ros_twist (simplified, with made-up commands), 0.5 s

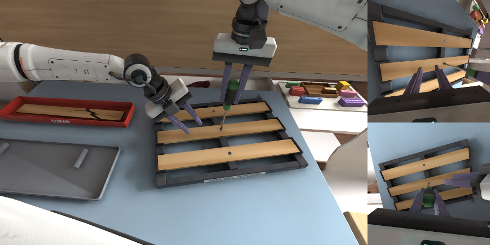R 539 -8 192, -1 -1 -100, -2 100 -1, 29. L 496 91 82, 22 -48 -85, 50 -69 52, 41. Base. Head 16 48. Camera 145 22 497, 64 18 -75, 27 -96 0

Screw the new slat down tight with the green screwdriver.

right_twist: {linear: {x: -0.001, y: -0.001, z: 0.000}, angular: {x: 0.01, y: 0.00, z: -1.78}}
right_gripper: {position: 0.000}
left_twist: {linear: {x: 0.000, y: 0.000, z: 0.000}, angular: {x: 0.00, y: 0.00, z: 0.00}}
left_gripper: {position: 0.041}
cmd_vel: {linear: {x: 0.000, y: 0.000}, angular: {z: 0.000}}
head: {pan: 0.00, tilt: 0.00}
